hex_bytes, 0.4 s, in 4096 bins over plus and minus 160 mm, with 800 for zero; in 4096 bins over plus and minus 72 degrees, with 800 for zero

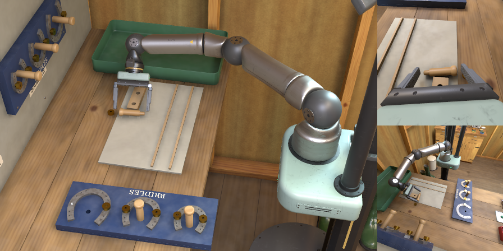R -206 1327 1492, -7 70 -71, -100 -6 4, 104. Base. Camera 1373, 0 69 72, 100 0 0

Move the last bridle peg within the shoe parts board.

7887F487F8008008000CE800800800
